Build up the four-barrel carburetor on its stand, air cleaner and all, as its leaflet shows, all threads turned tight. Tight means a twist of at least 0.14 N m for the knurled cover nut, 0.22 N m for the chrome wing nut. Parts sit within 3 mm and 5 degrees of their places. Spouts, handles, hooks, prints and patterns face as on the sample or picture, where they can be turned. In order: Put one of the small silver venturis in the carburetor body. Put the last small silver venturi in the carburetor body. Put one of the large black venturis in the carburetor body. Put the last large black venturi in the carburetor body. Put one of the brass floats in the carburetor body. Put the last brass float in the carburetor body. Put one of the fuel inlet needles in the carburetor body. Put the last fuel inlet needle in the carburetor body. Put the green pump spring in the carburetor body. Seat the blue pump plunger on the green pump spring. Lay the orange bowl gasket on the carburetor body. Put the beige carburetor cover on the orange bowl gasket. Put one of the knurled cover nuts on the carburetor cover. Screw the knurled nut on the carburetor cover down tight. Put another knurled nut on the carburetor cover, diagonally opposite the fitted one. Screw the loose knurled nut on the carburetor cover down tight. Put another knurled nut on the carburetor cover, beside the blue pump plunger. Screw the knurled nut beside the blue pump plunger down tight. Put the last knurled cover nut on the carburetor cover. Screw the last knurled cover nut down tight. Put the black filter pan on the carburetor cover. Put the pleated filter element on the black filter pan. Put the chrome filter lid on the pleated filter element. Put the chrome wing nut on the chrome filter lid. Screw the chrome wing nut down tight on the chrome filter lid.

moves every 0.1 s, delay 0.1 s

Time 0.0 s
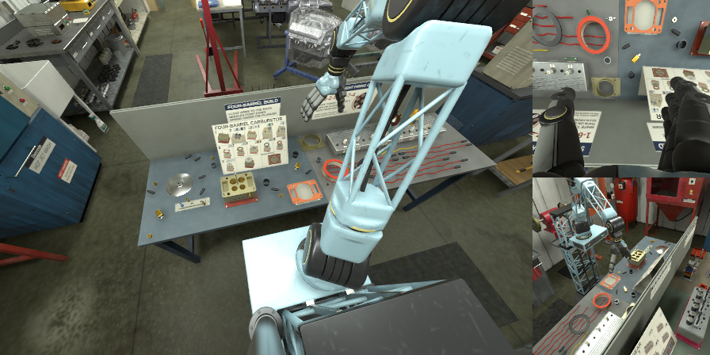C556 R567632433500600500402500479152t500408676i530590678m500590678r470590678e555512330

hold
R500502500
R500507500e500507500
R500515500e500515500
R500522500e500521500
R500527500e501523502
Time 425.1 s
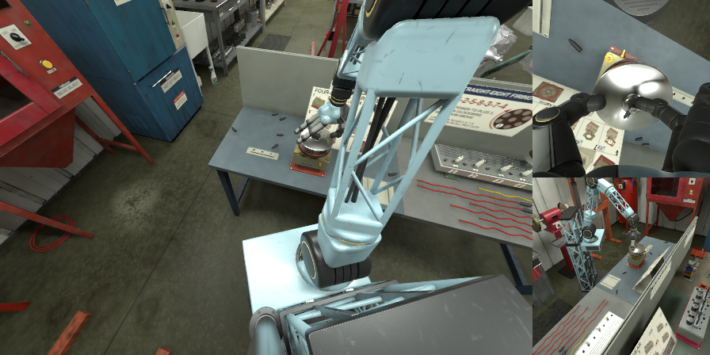C556 R564643403500600500400500491044t500464658i530624657m500532659r470624657e538505314

R500491516t500505500m500494500
R501488502500498500500t500509500m500499500
R497492494t500511500m500500499
R493499493t500501500m500497499
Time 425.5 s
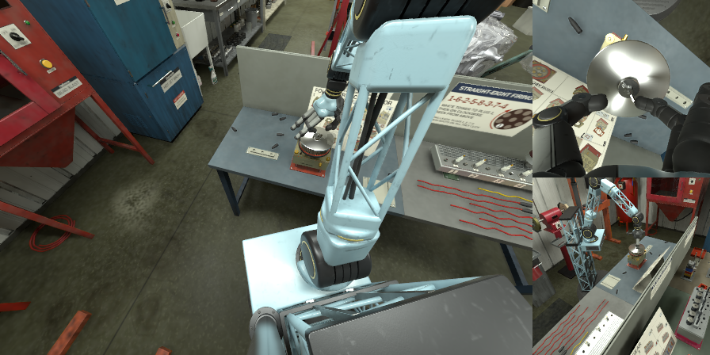C556 R562640410500600500402500479039t500468658i530624657m500531661r470624657e537506318

R491501493t500500499i500498501m500494498r500498501
R493500494t500498500i500500499m500499500r500500499
Rt500502500i500501499m500497500r500501499
Rt500503501m500496501
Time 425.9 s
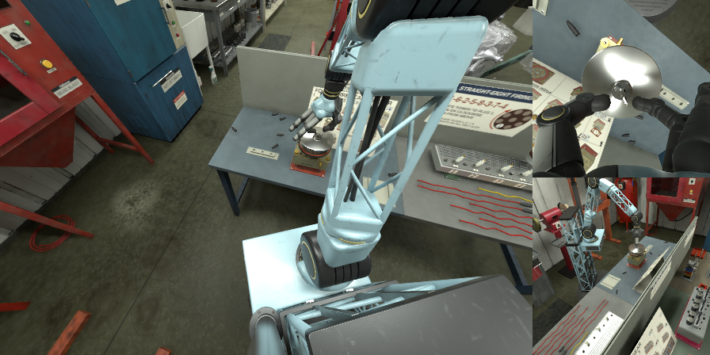C556 R559640408500600500402500479032t500471657i530622659m500527659r470622659e537505315

Rt500504500
Rt500504500m500495500
Rm500495500
Rt500503500
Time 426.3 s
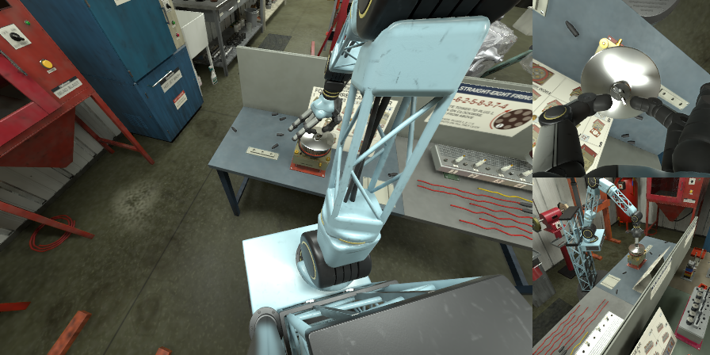C556 R559640407500600500402500480025t500474658i530625657m500523660r470625657e537505315

Rt500503500
Rt500501499i500498501m500496498r500498501
R500504500t500499500i500499500m500499500r500499500
R500509501500499500500t500502500i500501500m500499500r500501500
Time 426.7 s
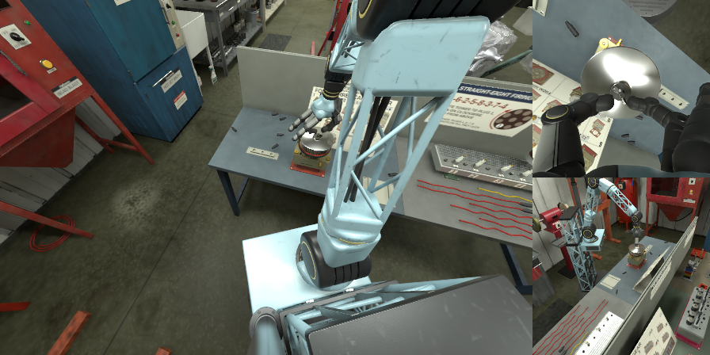C556 R559640407500600500402500480018t500477658i530623658m500519659r470623658e537505315

R500511501t500500499
R500509501t500503499i500499501m500496499r500499501
R501505500t500502500i500500501m500498500r500500501
Rt500501500
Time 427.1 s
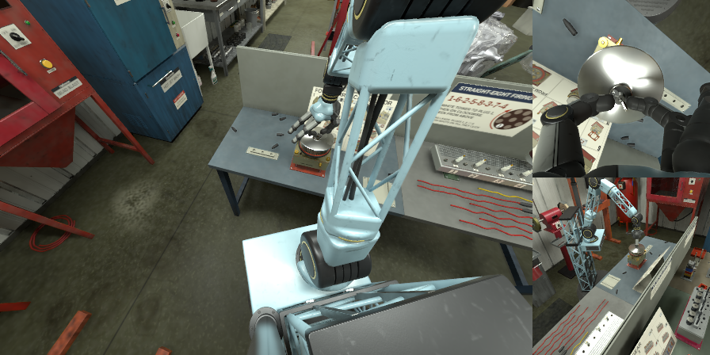C556 R559644408500600500402500479014t500479657i530624657m500516659r470624657e536506317

R500501500t500503499i500497503m500496498r500497503
Rt500502500i500500499m500500501r500500499
Ri500499500m500498499r500499500
Rt500502499i500497503m500497499r500497503
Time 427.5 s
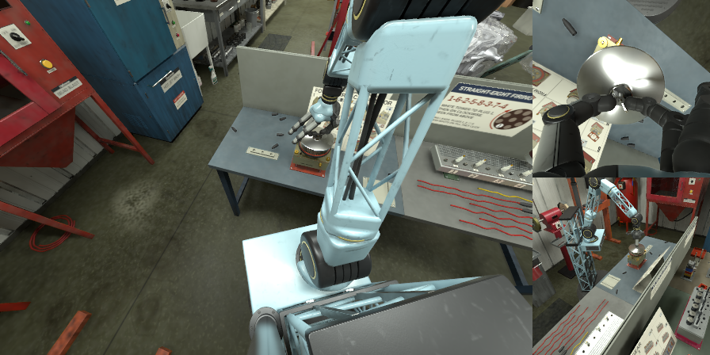C556 R559644408500600500402500479012t500480657i530622659m500515659r470622659e536506317

R500500500500507500500t500501501i500502499m500501501r500502499
R500500500500523500500m500502501e493501501
R500500500500537500500r500502498
R500500500500544500500m500502501
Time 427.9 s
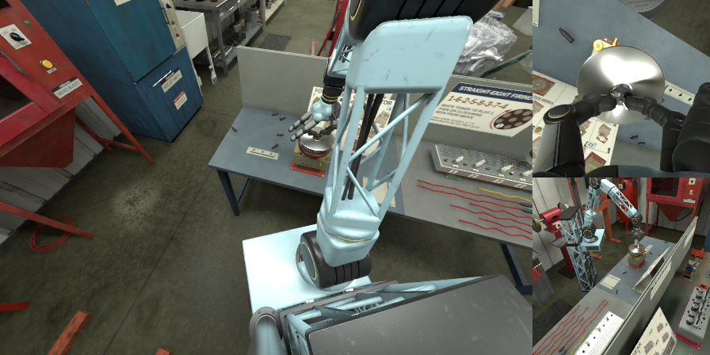C556 R559644408500600500400500507013t500481658i530624657m500517660r470624657e534506318

R500500500500546500500
R500500500500547500500r500503497
R499501500500547500500e488502502
R499501500500546500500m500499500
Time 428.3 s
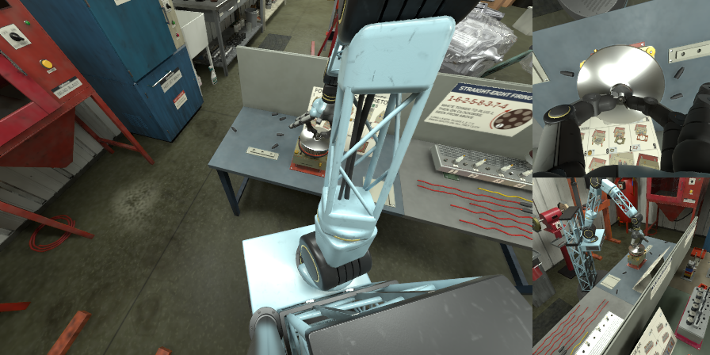C556 R559644408500600500420500560014t500480659i530624657m500518661r470622660e532507318

R499501500500543500500t500502499
R499501500500537500500m500498499
R499501500500531500500t500503499
R499501500500524500500m500497499
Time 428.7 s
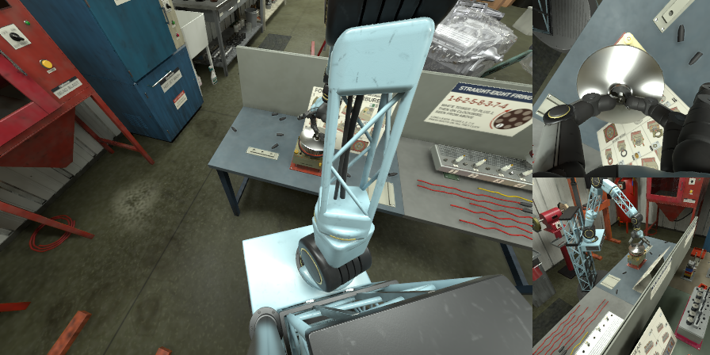C556 R559644408500600500469500595015t500480659i530624657m500518661r470622659e527508319

R499501500500519500500
R499501500500511500500t500504498
R499501500500505500500m500496498
hold
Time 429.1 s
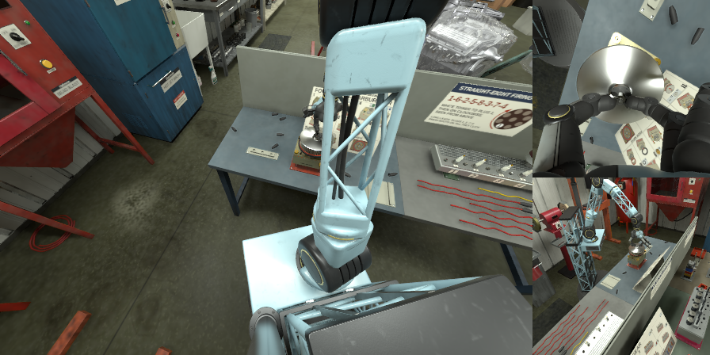C556 R560644408500600500487500599015t500480659i530624657m500519661r470623659e526508320

Rm500495498
R500500500t500505498
hold
Rt500505497m500494497
Rt500505497
Rm500493497
R500500500500498500500t500503497m500496497
R500500500500482500500t500501497m500497497
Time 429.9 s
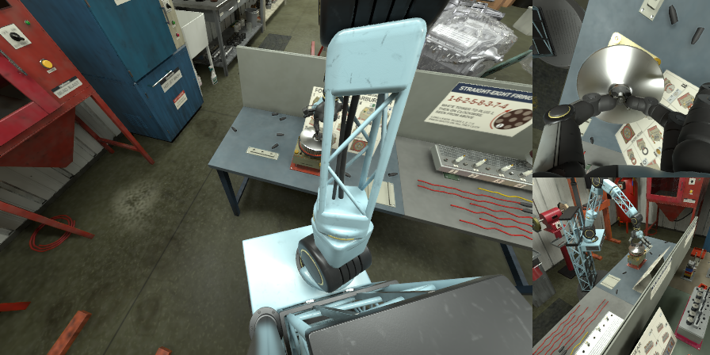C556 R560644408500600500486500599015t500480659i530624657m500519661r470623659e526508319

R500500500500465500500t500500497m500498497
R499497500500463500500
R498495500500472500500t500497500m500502500
R498491500500482500500t500497502m500504502
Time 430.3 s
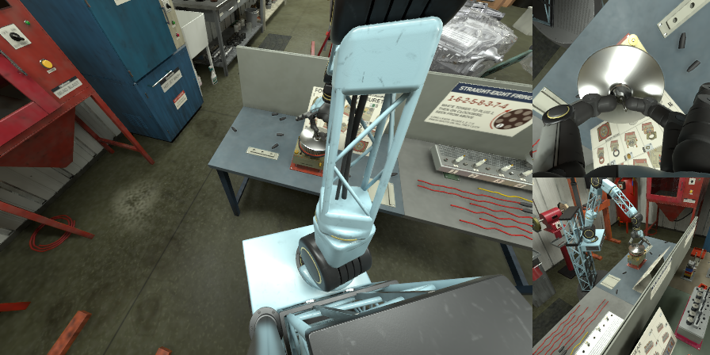C556 R559643408500600500444500583013t500480656i530624657m500517658r470623659e530507318

R499487500500489500500t500497502
R501488500500494500500
Rr500503497
hold
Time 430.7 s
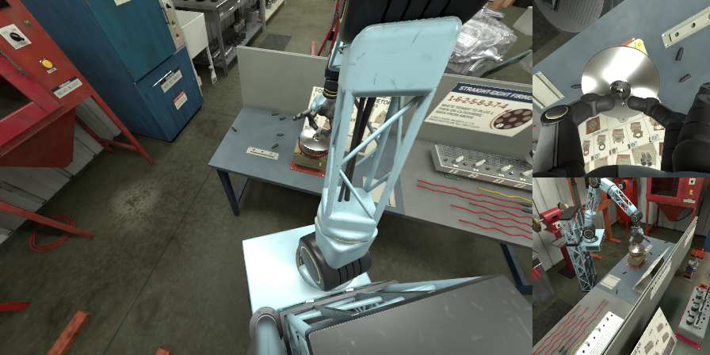C556 R559639408500600500435500576019t500478658i530624657m500520660r470623659e531506316

hold
R500494500
R499488499t500496500m500504500
R499479497t500493500m500508500
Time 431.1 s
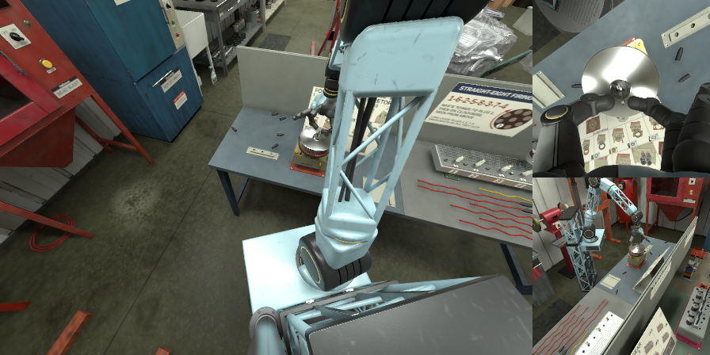C556 R559637408500600500435500576020t500477658i530624657m500521660r470622659e532505314

R498472493t500489501m500511500
R496465486t500488502m500512500
R493463479t500488506m500512506
R492465475t500487510m500512511
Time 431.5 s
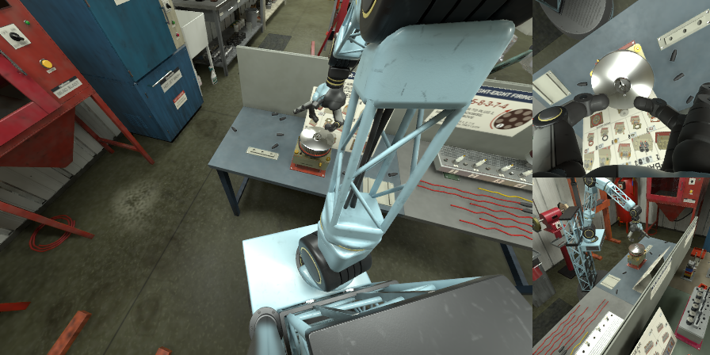C556 R558626404500600500435500576041t500467659i530624657m500532660r470622659e534503306

R492469474t500489513m500507512
R493476477t500492511m500507511
R494482481m500504507
R496489488
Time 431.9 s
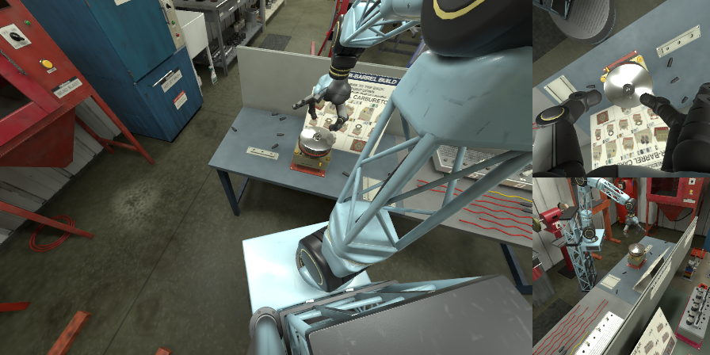C556 R554613393500600500435500576068t500453673i530624657m500544675r470622659e541499287

R497493493t500500501
hold
hold
Rt500499500
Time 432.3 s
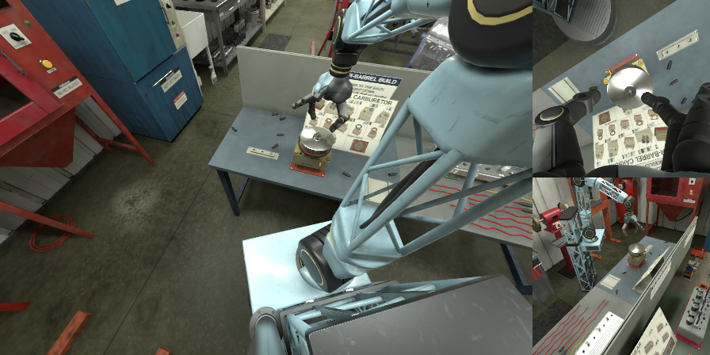C556 R554612391500600500435500576069t500453675i530624657m500545677r470622659e543499285

R500500500
Rt500499500
hold
hold
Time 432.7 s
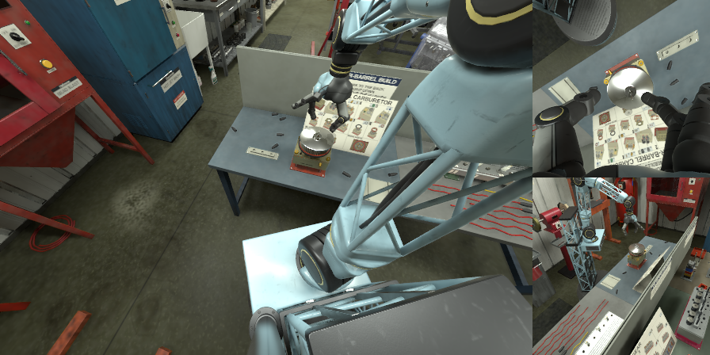C556 R554612391500600500435500576070t500452675i530624657m500545677r470622659e543499285

hold
hold
hold
hold
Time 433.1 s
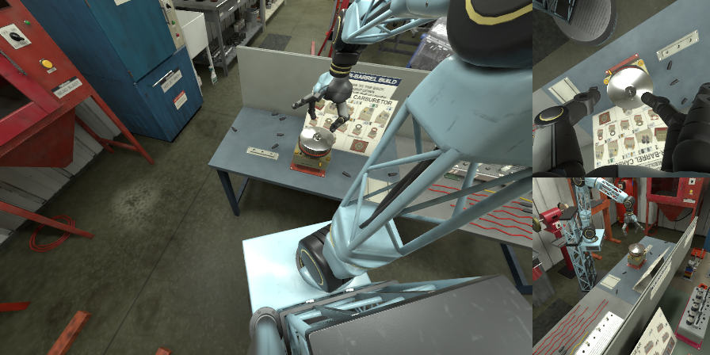C556 R554612391500600500435500576070t500452675i530624657m500545677r470622659e543499285

done
